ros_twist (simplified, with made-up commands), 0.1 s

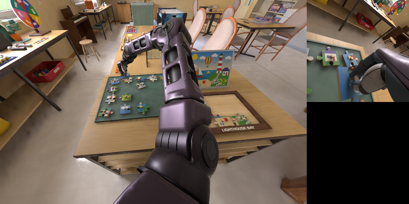R 549 -482 132, 0 0 -100, 100 -6 0, 4, tips 13 29 104, 21 43 106, 6 48 106, -8 34 52, -18 33 47. Base. Head -60 48. Camera 90 -72 509, 33 -58 -74, -87 -50 0

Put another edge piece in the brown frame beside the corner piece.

twist: {linear: {x: -0.011, y: -0.009, z: 0.025}, angular: {x: 0.00, y: 0.00, z: 0.00}}
gripper: {position: 0.000}
thumb: {thumb_x: 0.000, thumb_y: 0.000, thumb_z: 0.000}
index: {index_x: 0.000, index_y: 0.000, index_z: 0.000}
middle: {middle_x: 0.000, middle_y: 0.000, middle_z: 0.000}
ring: {ring_x: 0.000, ring_y: 0.000, ring_z: 0.000}
little: {little_x: 0.000, little_y: 0.000, little_z: 0.000}
cmd_vel: {linear: {x: 0.000, y: 0.000}, angular: {z: 0.00}}
head: {pan: 0.00, tilt: 0.00}
